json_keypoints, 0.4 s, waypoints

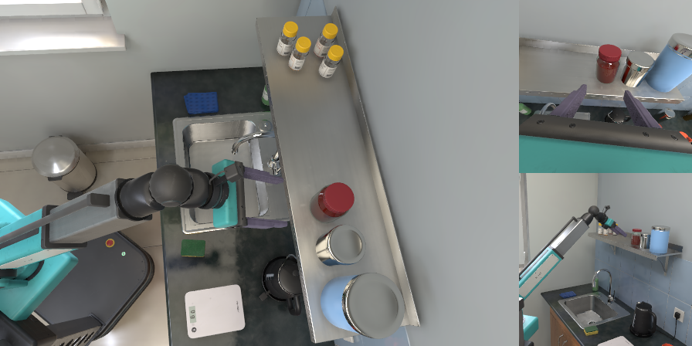R 575 -555 1598, 53 -63 -57, -77 -64 0, 89. Camera 337 -548 2359, 33 8 -94, 59 -80 13
{"arm": {"points": [511.6, -479.3, 1666.2, 616.7, -519.5, 1597.5, 532.9, -589.9, 1597.7]}}

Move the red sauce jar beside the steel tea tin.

{"done": true}
